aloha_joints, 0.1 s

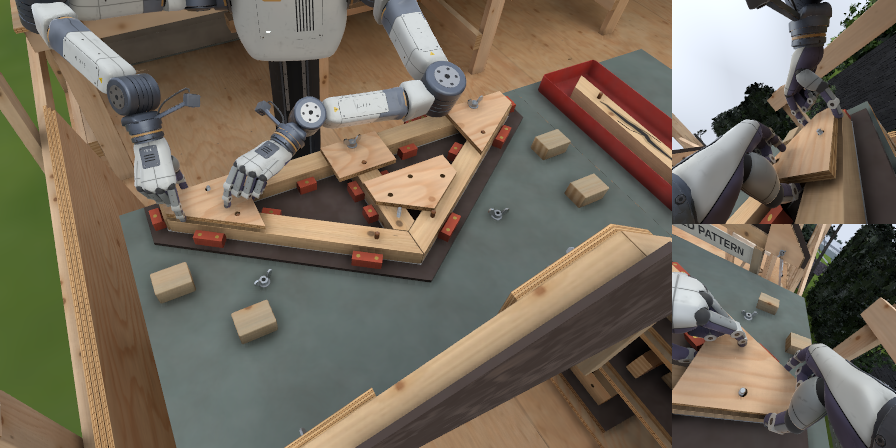R joints 112 56 -116 104 77 -48 54, 605 -241 62, -1 16 -99, 100 6 1, 46, tips 15 5 125, 15 87 125, 6 45 63, -10 43 56, -22 42 51. L joints 72 21 -81 99 20 -38 57, 608 -127 57, 42 -41 -81, -58 57 -58, 32, tips 15 -15 124, 15 -79 125, 6 -44 75, -10 -40 67, -21 -39 60. Torso joints 601. Camera 1254 7 817, -60 6 -80, 9 100 1
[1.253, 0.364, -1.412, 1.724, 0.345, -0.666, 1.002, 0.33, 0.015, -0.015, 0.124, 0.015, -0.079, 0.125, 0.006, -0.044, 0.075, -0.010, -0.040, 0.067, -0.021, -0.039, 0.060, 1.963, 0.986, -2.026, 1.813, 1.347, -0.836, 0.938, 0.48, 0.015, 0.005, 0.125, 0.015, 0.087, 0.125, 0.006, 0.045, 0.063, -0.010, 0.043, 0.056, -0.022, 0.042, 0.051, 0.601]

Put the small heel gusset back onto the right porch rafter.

[1.244, 0.363, -1.412, 1.720, 0.336, -0.662, 1.002, 0.32, 0.015, -0.016, 0.124, 0.015, -0.079, 0.125, 0.006, -0.044, 0.075, -0.010, -0.040, 0.066, -0.021, -0.039, 0.059, 1.956, 0.988, -2.028, 1.817, 1.337, -0.829, 0.943, 0.32, 0.014, 0.015, 0.125, 0.016, 0.078, 0.125, 0.006, 0.045, 0.063, -0.011, 0.043, 0.056, -0.022, 0.042, 0.051, 0.601]
